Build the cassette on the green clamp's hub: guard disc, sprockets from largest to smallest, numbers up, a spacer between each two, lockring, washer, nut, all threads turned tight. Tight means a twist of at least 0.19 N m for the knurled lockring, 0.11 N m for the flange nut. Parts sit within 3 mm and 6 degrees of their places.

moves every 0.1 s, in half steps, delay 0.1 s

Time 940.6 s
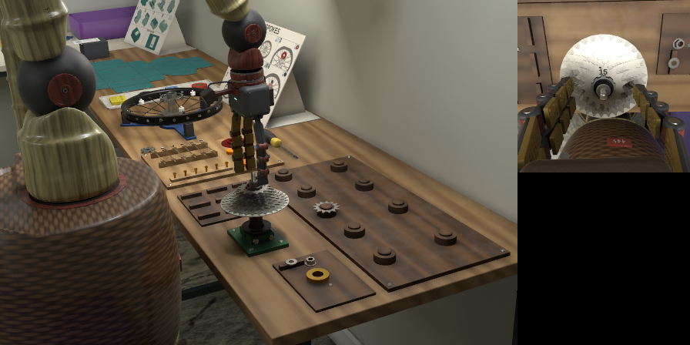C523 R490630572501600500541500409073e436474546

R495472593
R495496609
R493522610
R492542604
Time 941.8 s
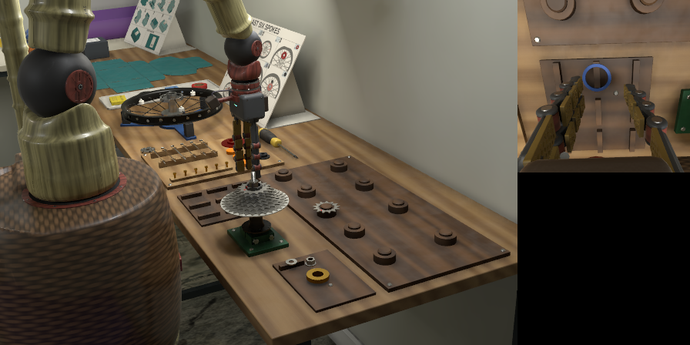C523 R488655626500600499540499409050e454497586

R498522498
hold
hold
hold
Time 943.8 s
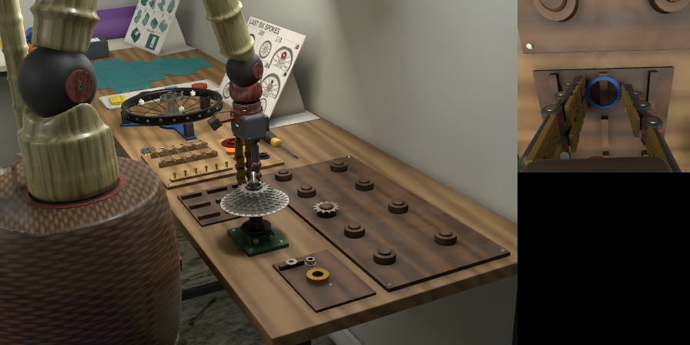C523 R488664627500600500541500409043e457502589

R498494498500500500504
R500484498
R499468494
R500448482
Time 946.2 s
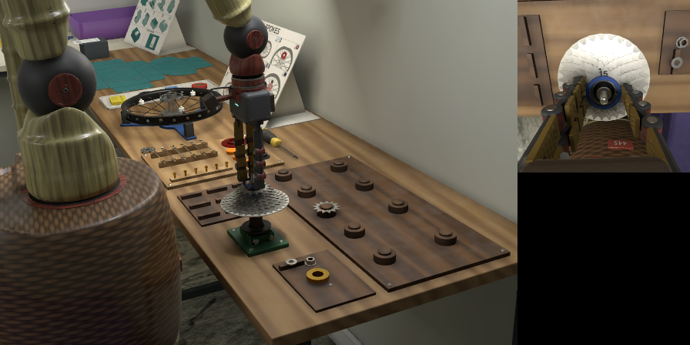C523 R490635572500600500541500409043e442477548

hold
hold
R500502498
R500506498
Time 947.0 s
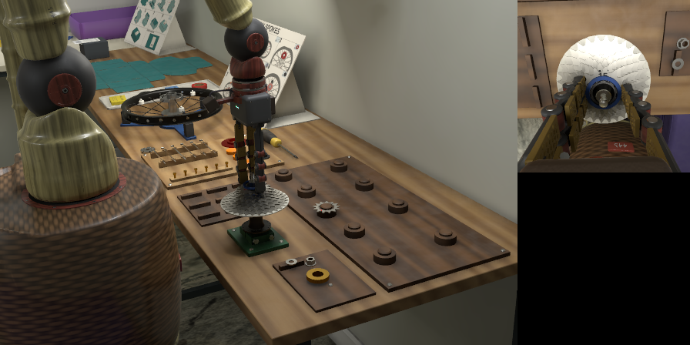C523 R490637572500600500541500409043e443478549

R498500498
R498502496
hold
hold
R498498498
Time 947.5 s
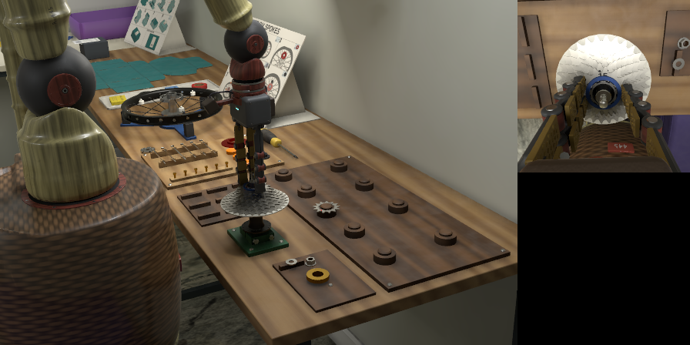C523 R490637572500600500541500409043e443478549

hold
hold
hold
R500498498500500500510
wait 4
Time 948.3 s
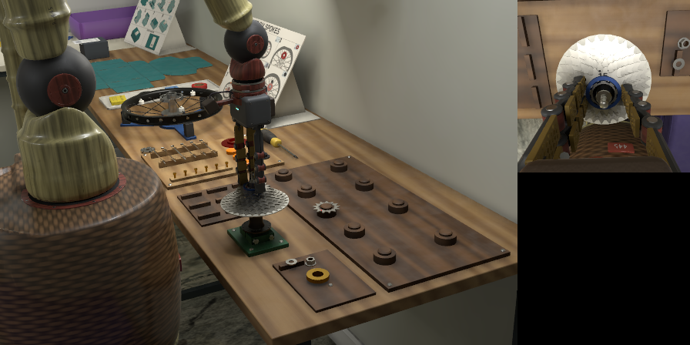C523 R490637572500600500541500409045e444478549

hold
R498478496
R498442496
R515426506502496500512
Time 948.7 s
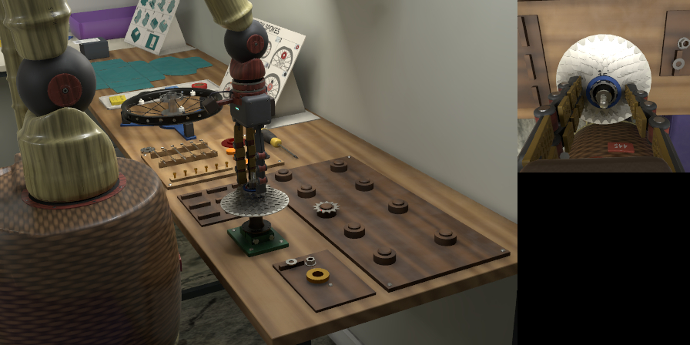C523 R490636572500600500541500409053e443478549

R541438523500486500500
R569468536500480500500
R586494544500476500500
R584518545500476500500
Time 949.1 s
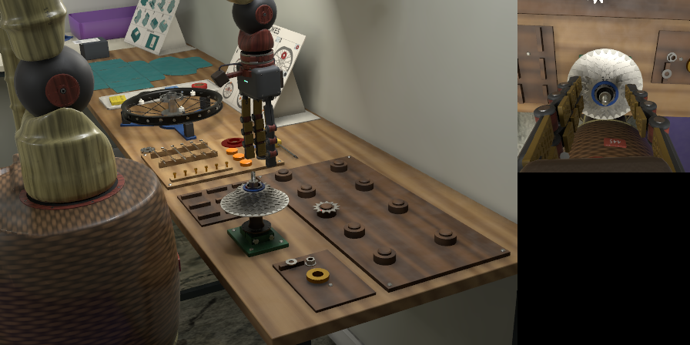C523 R498624576500600500548500412053e440475548

R575536542500476500500
R567552537502476500500
R560564533502478498500
R556572530502478498500
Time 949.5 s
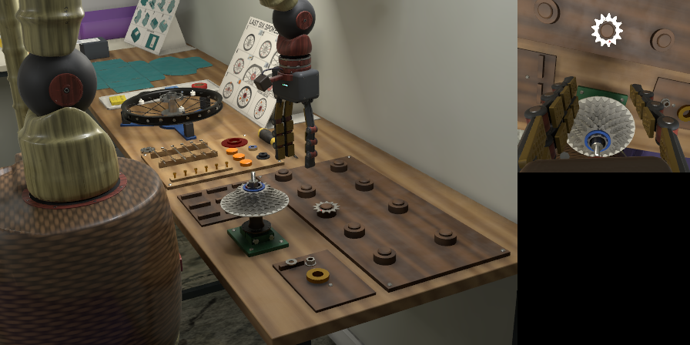C523 R515632586499600500563500422065e456483556

R552576528502476498500
R545574525502478498500
R532570518502484498500
R517558510502490496500
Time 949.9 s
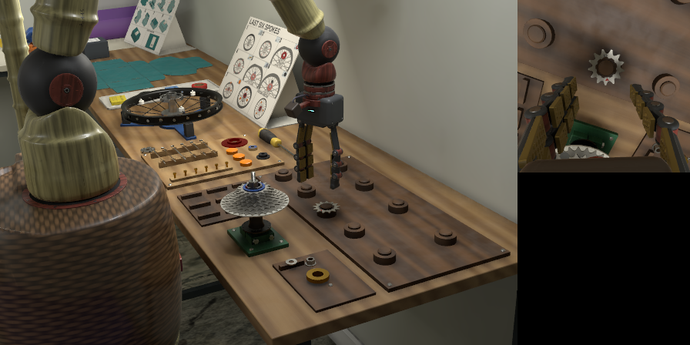C523 R527650593498600499575501434065e474498566

R506540501
R500520498
R498508496
hold
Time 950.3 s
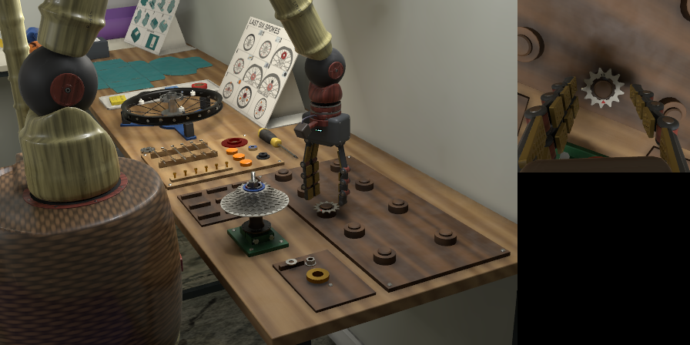C523 R529657594500600500577500436065e477502567

hold
hold
R498504498
R498514498
R498518498
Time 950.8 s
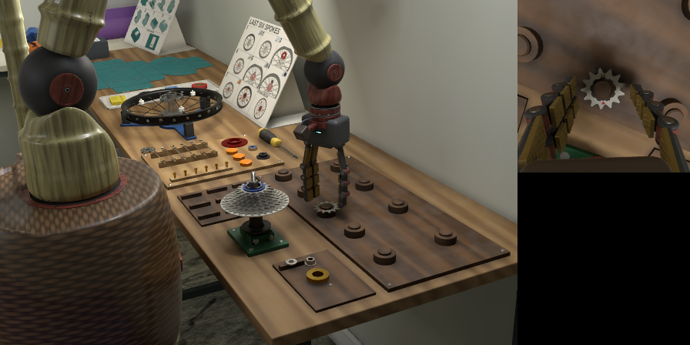C523 R529658594500600500577500436065e477502568

R498514498
R498506498
hold
R500496498
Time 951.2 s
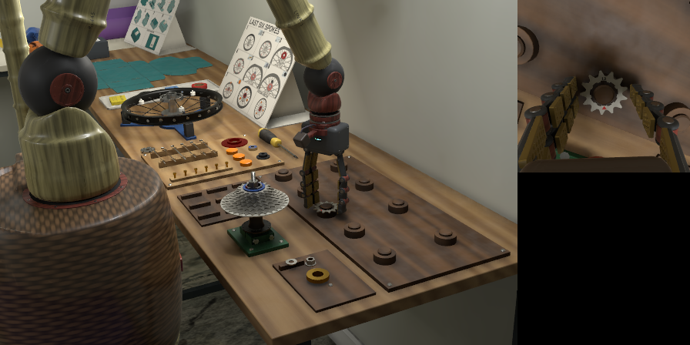C523 R529662594500600500577500436065e478505569

R500496498500500500485
hold
hold
hold
hold
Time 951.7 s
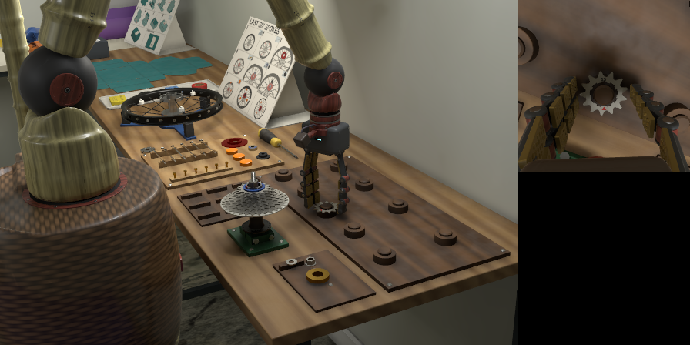C523 R529662594500600500577500436065e479505569

hold
hold
hold
R498490496
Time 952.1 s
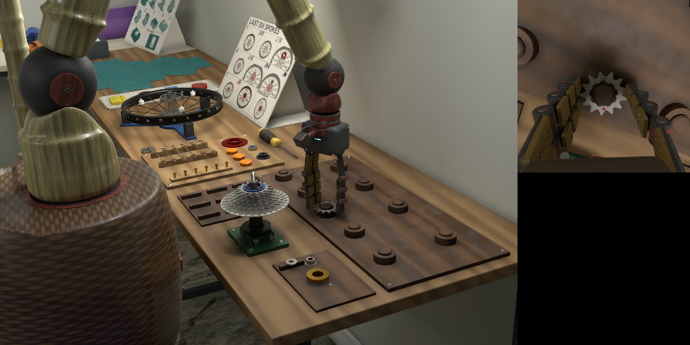C523 R529662594500600500577500436055e479505569

R498476496500500500494
R493456495500504500500
R482436488500512500500
R465420480500518500500
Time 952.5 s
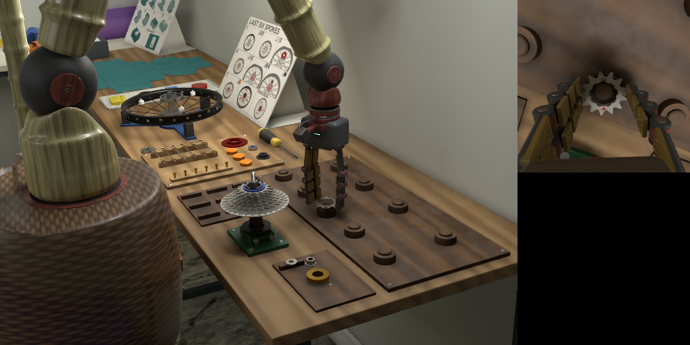C523 R528658594500600500577500436055e476502567

R450412472500522502500
R442412466500524502500
R442412464500524502500
R437416463498524502500
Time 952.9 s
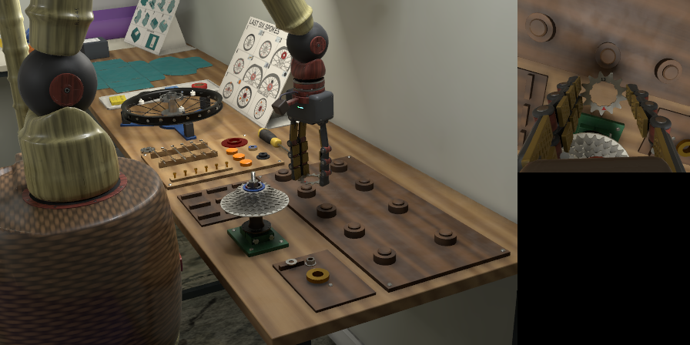C523 R519641589501600500566500425055e463488560

R433424459498524502500
R422442455498524502500
R414462450500524502500
R416488451500520502500
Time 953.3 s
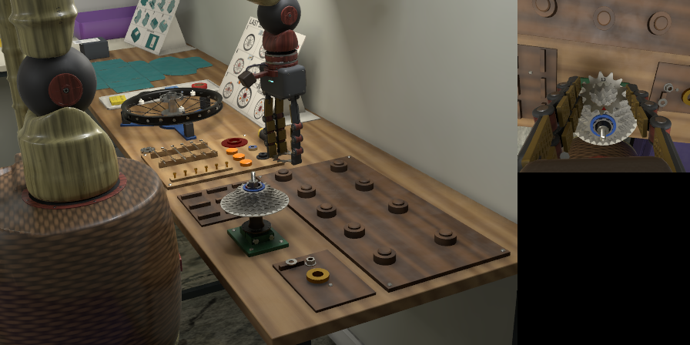C523 R505626581501600500552500415055e445477550

R429514458498516502500
R452536471498510502500
R478550486
R495546494
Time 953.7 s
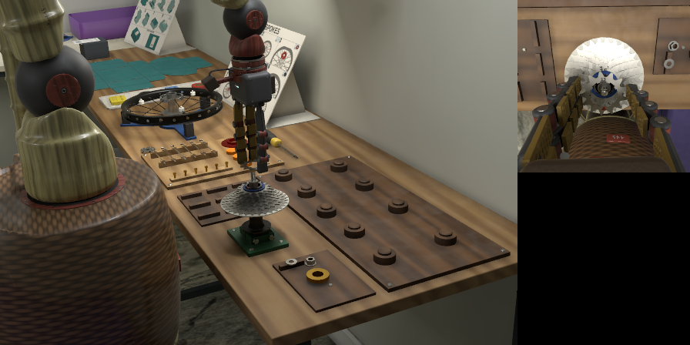C523 R490629572500600500541500409055e438476547

R500532498
R498516496
hold
hold
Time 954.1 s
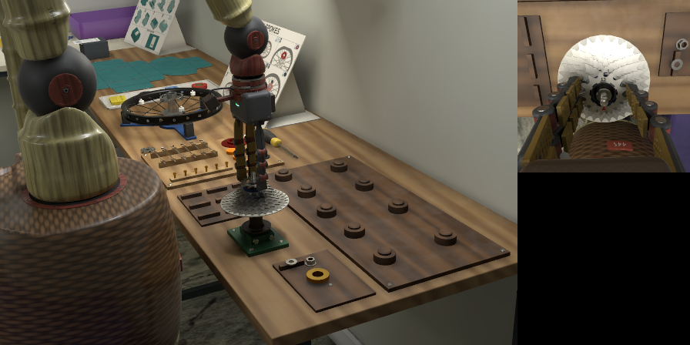C523 R490636572500600500541500409055e442478549

hold
hold
R500500498
R500504498
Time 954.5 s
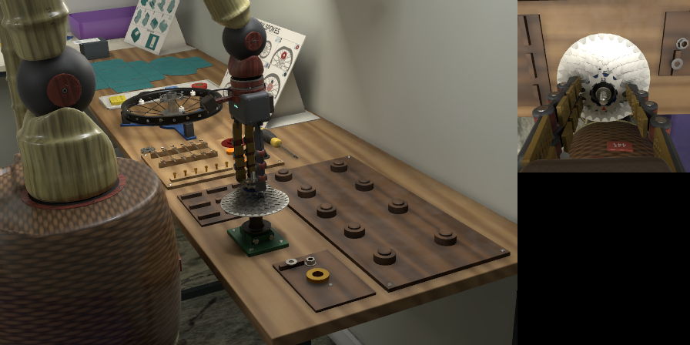C523 R490636572500600500541500409055e442478548

R500506498
hold
R500500498
hold
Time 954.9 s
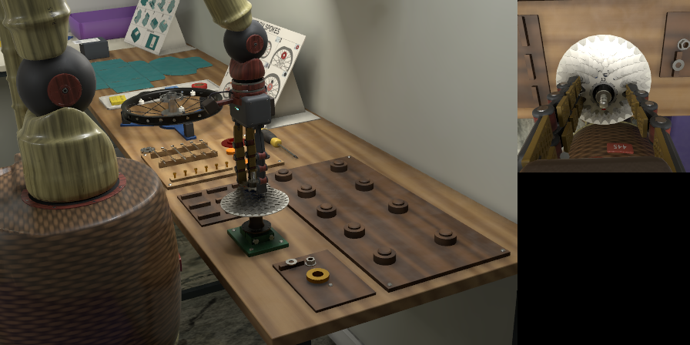C523 R490637572500600500541500409055e443478549

hold
R498498498
hold
hold
hold
hold
R500498498500500500510
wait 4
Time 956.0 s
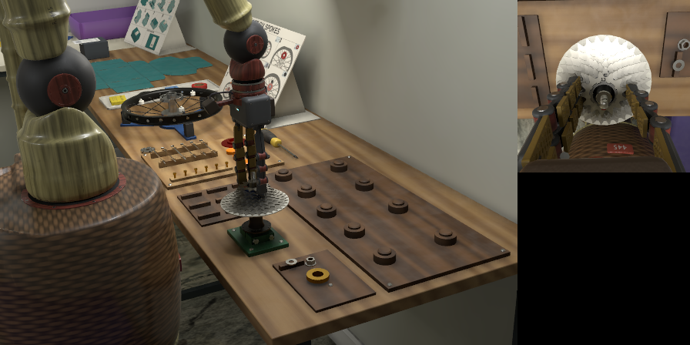C523 R491638572500600500541500409057e444479549

hold
R498480496
R498446496
R505426487500494500486
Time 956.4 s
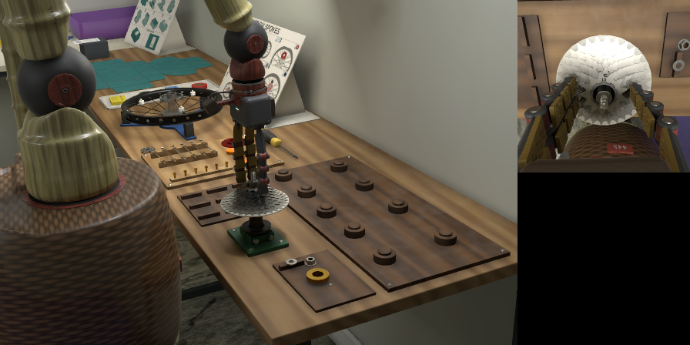C523 R491635572500600500541500409065e440476547

R518436468500478500500
R532462446500466502500
R543486433500462502500
R546502428500462500500
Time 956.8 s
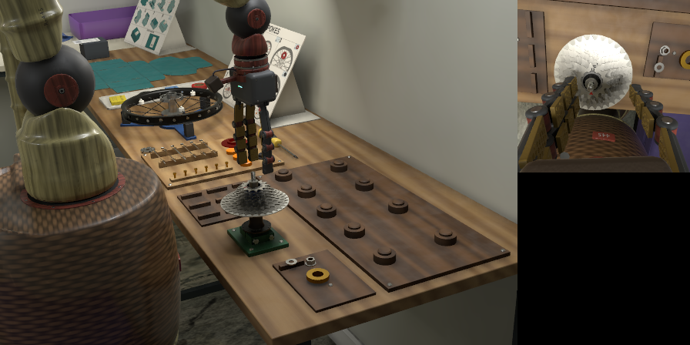C523 R495624565500600501556501417058e436473542

R542516429498462500500
R538526429498462498500
R537538433498460498500
R535546438498460498500
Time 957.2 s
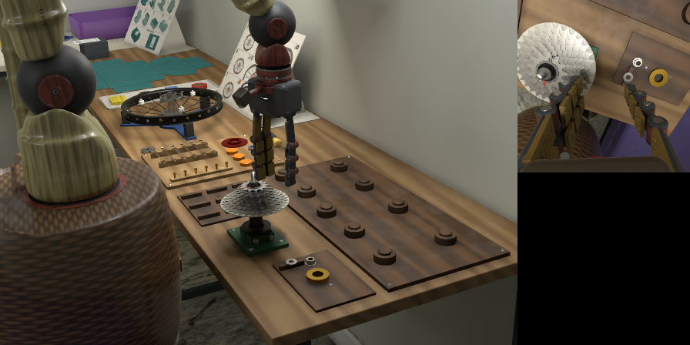C523 R503628552499600501574501433051e442475540

R534552442498460498500
R532554444500462498500
R530556446500462498500
R530558446498460498500
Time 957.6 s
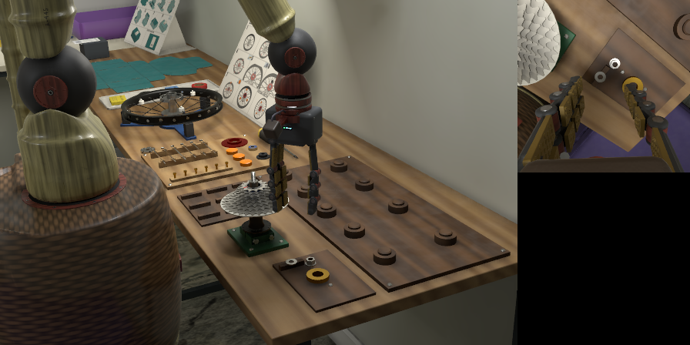C523 R510638541499600501590501457051e455481536

R530558446498460498500
R525558453498466498500
R518556466500476498500
R510550479500484498500
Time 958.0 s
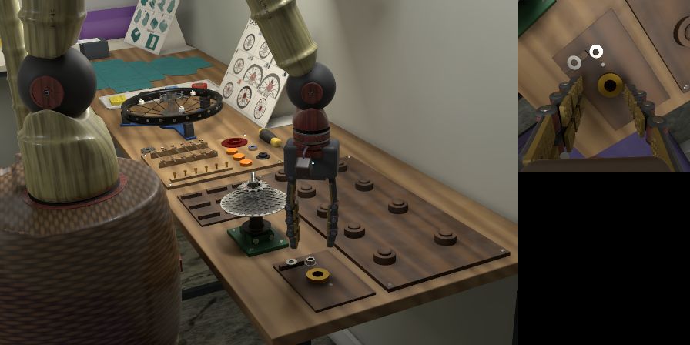C523 R517652529499600500599501485051e471492531

R503540490
R498524498
R498508500
hold
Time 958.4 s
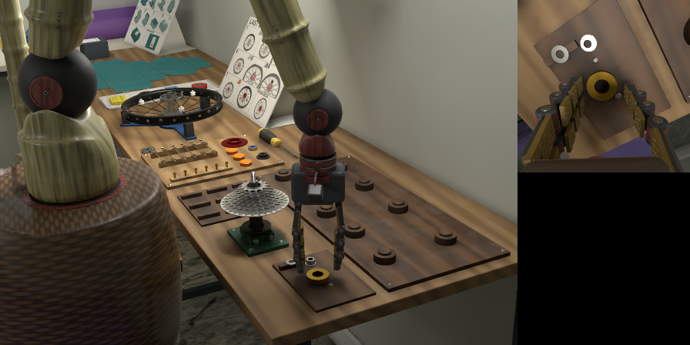C523 R518660527499600501599501490051e475496530

hold
hold
hold
R498498502
hold
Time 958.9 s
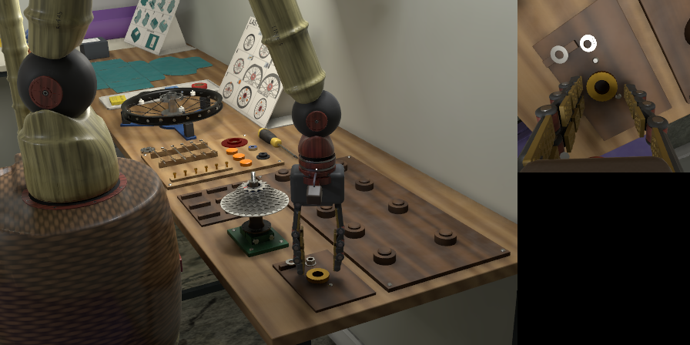C523 R518660527499600500599501489051e475496530

R496498502
hold
R498496500
R498498500
R496504500
